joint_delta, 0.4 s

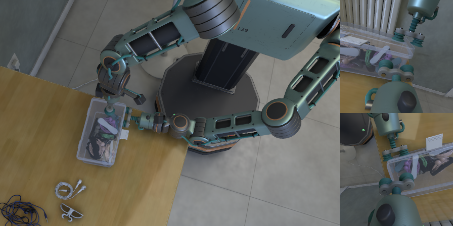R joints 129 -12 -41 120 -37 -14 74, 450 -384 104, 4 -6 -100, 99 13 3, 0. L joints 74 -18 46 62 -37 4 93, 458 -343 47, 12 -99 -7, -99 -12 0, 0. Torso joints 596. Camera 828 -226 1075, -39 3 -92, -27 95 14

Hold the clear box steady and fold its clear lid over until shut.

R497495502492504490514500 L508498500502507495504540
